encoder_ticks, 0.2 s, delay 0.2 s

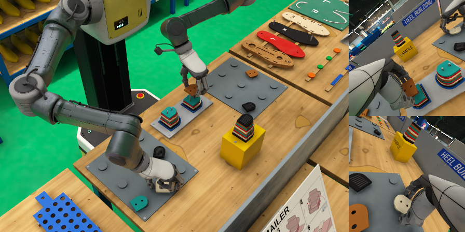R joints 55 70 -53 87 96 -53 -20, 716 -404 826, 0 0 -100, 74 68 0, 52, tips 13 16 134, 26 85 136, 7 85 136, -11 44 71. L joints 91 31 -84 125 53 -94 114, 542 -68 899, 0 0 -100, -100 0 0, 44, tips 13 -19 134, 26 -78 135, 7 -79 135, -11 -46 60. Torso joints 603. Base. Camera 1171 -839 1837, -46 49 -74, 73 68 0
2671,2840,1445,3032,3140,1446,1819,52,13,16,134,26,85,136,7,85,136,-11,44,71,3079,2397,1090,3466,2655,982,3348,44,13,-19,134,26,-78,135,7,-79,135,-11,-46,60,603,0,0,2048

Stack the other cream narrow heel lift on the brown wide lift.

2677,2844,1434,3033,3146,1452,1818,29,14,20,134,26,78,136,7,77,135,-11,44,71,3073,2394,1084,3464,2646,984,3350,29,12,-40,130,25,-68,133,6,-67,132,-11,-46,60,601,0,0,2048
